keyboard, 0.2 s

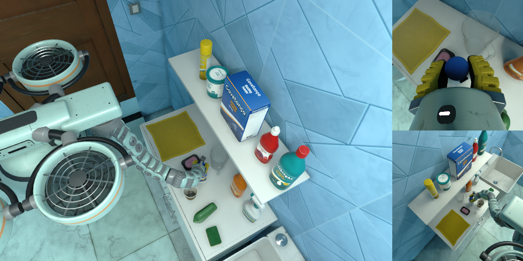R 43 1294 578, 23 67 71, 95 -1 -30, 37. Camera 2356, 1 85 53, 100 -1 0

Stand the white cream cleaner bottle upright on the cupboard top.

> f11 x10
